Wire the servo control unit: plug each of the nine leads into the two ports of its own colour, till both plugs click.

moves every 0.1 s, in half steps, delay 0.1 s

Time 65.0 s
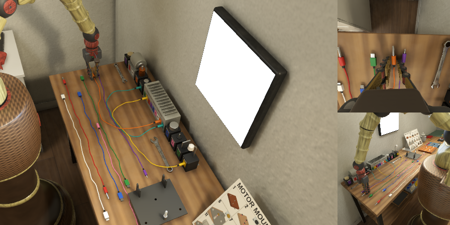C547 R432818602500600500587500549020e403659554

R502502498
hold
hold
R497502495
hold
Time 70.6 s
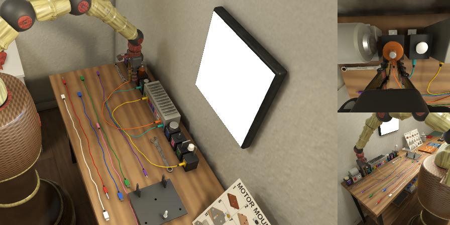C547 R488810593499600499544500410018e430669541

hold
hold
hold
hold
hold
R495480495
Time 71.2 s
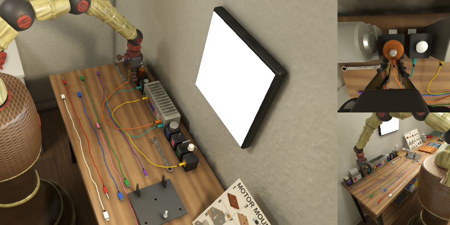C547 R488810592500600500544500410017e430669540

R485460495502498500529
R464448501502486500500
R440450508500470500500
R430468517498452500500
R431486520498440500500
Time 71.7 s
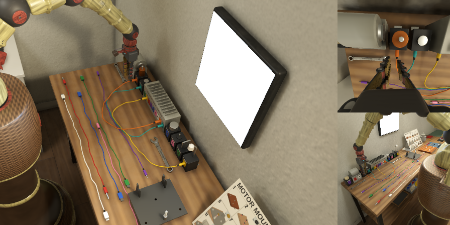C547 R480801593500600501554500416022e424658540

R435500520500434500500
R440502516500434502500
R442500514500434502500
R442498516500434500500
R440500516500434500500
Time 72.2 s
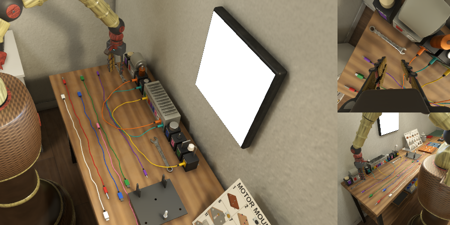C547 R463800599500600500592500462046e416653544

R439502519500434500500
R441506518500438500500
R440510516500444502500
R444512516500454502500
R452512514500466500500
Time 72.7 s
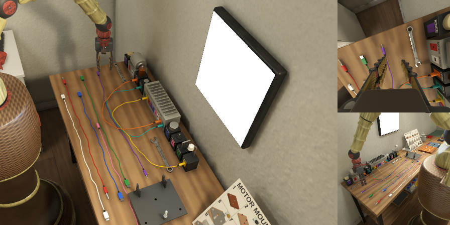C547 R447803605500600500598500521046e407652549

R461512510500482500500
R475510505
R486506501
hold
hold
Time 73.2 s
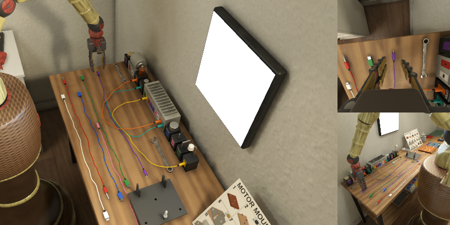C547 R438807608500600499593500536046e403654553

hold
hold
R503520495502498500475
R507542493
R505550493
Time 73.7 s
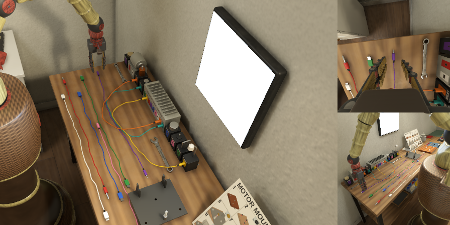C547 R438808608500600500593500537046e403655553

R502538498500500500500
R499526496
R497512496
R497504496
R499504496500500500467
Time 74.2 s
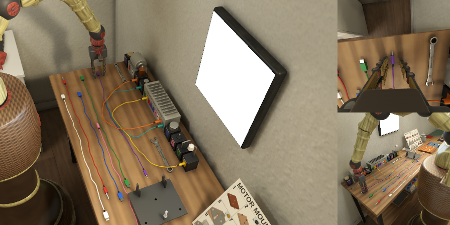C547 R439818607500600500593500537033e405663555

hold
hold
hold
hold
hold
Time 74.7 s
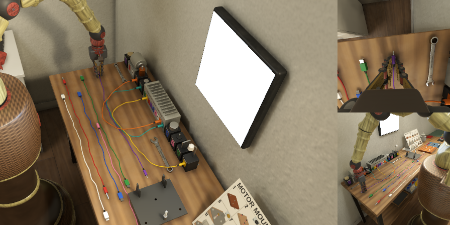C547 R439818607500600500593500537010e406663555

hold
hold
R497482496
R497462496500504500500
R502442502500526500500
R507436507500550500500
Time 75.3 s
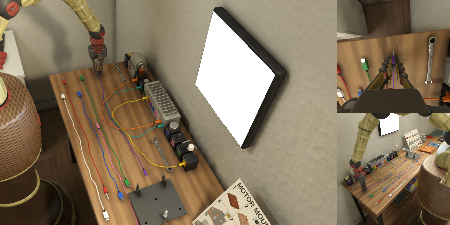C547 R439815607500600500593500536010e405660554

R515442513500562500500
R521456520500566500500
R526468525500568500500
R528476527500568500500
R530480528500570500500
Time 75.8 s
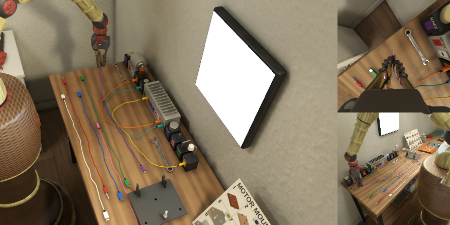C547 R444802612500600500598500480010e405654553

R531484530502570500500
R533490532502568500500
R533496530502566500500
R532506528502560500500
R530518526502550500500
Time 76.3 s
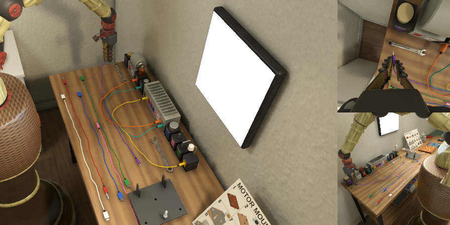C547 R453800621500600500566500425010e408660555

R524530519500532500500
R519536512500516498500
R516530509502506498500
R513516505
R509504502
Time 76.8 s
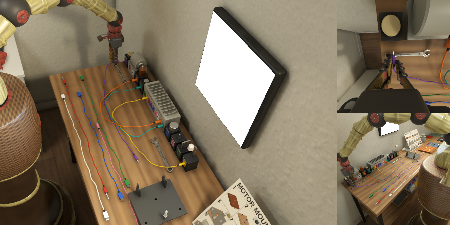C547 R459809626500600499543499410010e412673558

R506498501
R502496500
hold
hold
R507496503
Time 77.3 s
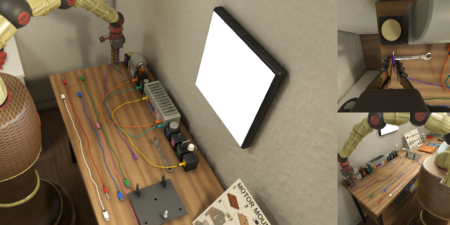C547 R461810627500600500543500410010e413675558

R513496505
R515496505
R513496503
R513494503
R511494504
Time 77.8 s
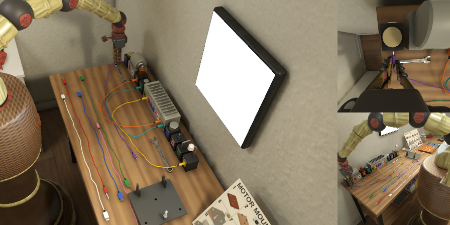C547 R464810629500600500543500410010e414679559

R513494503
R515494505
R518492507502500498500
R518490507
R520488508503500495500
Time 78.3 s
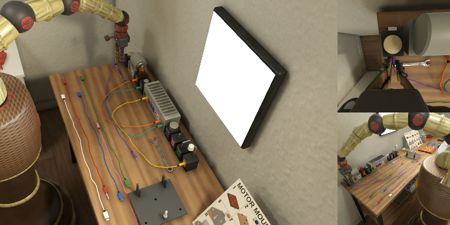C547 R467810631500600499543499410010e415683559

R524486509
R520486508
hold
R518486507505500495500
hold
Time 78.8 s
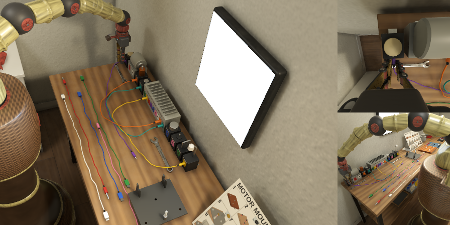C547 R469810631499600499544499410010e416685559

hold
R509490502504502497510
R500494498502502498505
R500496498
R499496496
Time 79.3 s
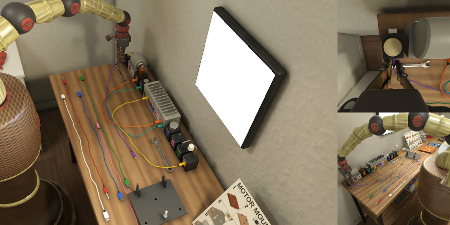C547 R469810631499600500544500410010e416684559

R495494495
hold
hold
hold
hold
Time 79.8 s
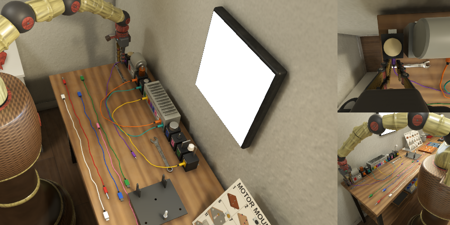C547 R469810631500600500543500410015e416683559

hold
hold
hold
R499494494
hold
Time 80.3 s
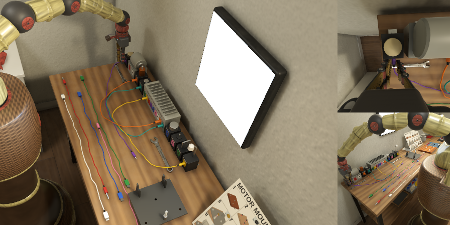C547 R469810631500600500543500410015e416683559

hold
hold
R495476495
R491456486500500500531
R495442454500506500500
R503448416500512500500
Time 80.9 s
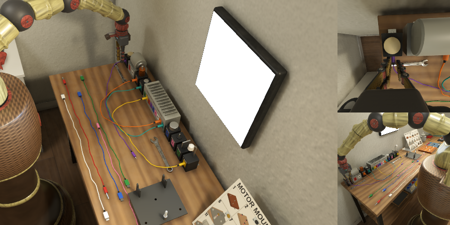C547 R468805630500600500543500410015e415677558

R514466391500518500500
R522486377500526502500
R523500375498530502500
R525500376498532500500
R523500375498534500500
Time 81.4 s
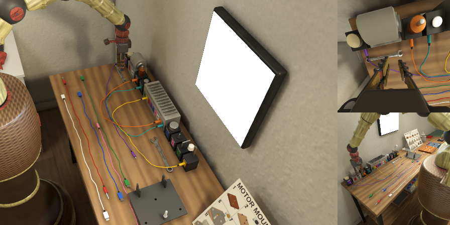C547 R472799602500600501525501403033e419657544

R523498373498536500500
R523498373498536500500
R525498374500538500500
R525500374500540500500
R523500375498538500500
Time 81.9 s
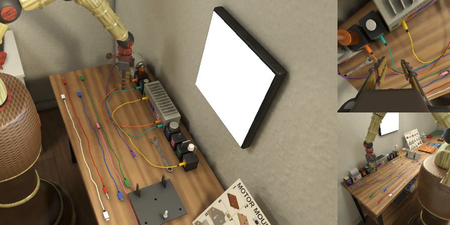C547 R479799568500600501490501400046e426647527

R523500375498538500500
R523500375498540500500
R523500375498540500500
R525500374498538500500
R525500374498536500500
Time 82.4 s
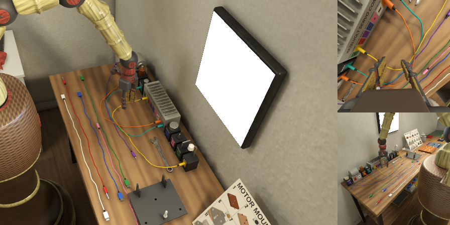C547 R486800534500600501454501411046e433643508

R525498374498536498500
R525498374498534498500
R524500377498530500500
R522504381498528500500
R522506389498524500500
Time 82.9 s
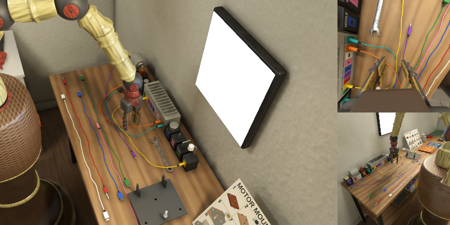C547 R492801499500600501428500431046e438642488

R517512407498518498500
R513516426498514498500
R508516451
R506512470
R500508488
